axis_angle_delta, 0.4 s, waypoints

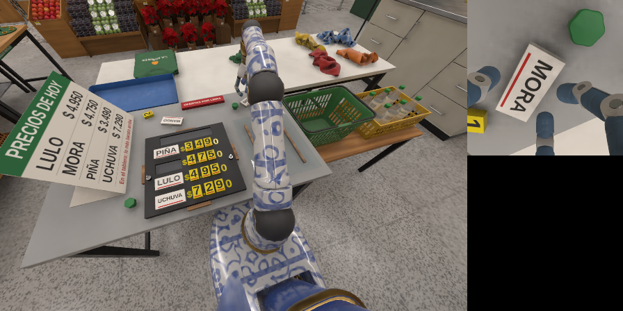R 646 -136 54, 2 1 -100, 88 48 2, 48, tips 0 -54 147, 18 11 147, -18 10 147. Base. Camera 8 129 533, 52 -17 -84, -30 -95 0

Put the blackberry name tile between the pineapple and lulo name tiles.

position: 0.8 -0.6 -1.1; rotation: -0.56 -0.76 0.32 0.6; gripper: 4.8; thumb: 0.0 0.1 0.0; index: 0.0 0.0 0.0; middle: 0.0 0.0 0.0
base: 0.0 0.0 0.0
